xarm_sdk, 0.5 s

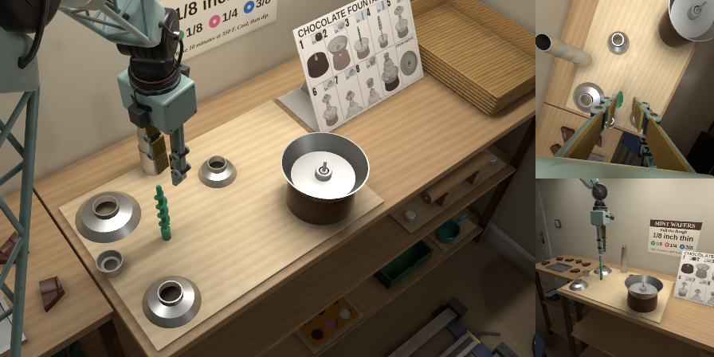R 691 334 248, 2 -1 -100, 0 -100 1, 38. Base. Camera 153 -297 1187, 52 37 -77, 61 -79 4
arm.set_servo_cartesian([690.6, 333.9, 247.8, 179.6, -0.9, -0.2])
arm.set_gripper_position(185)
base.move(0.0, 0.0, 0.0)

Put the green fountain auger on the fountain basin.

arm.set_servo_cartesian([665.8, 350.4, 241.5, 180.0, 0.1, -0.1])
base.move(0.1, 0.0, 0.0)
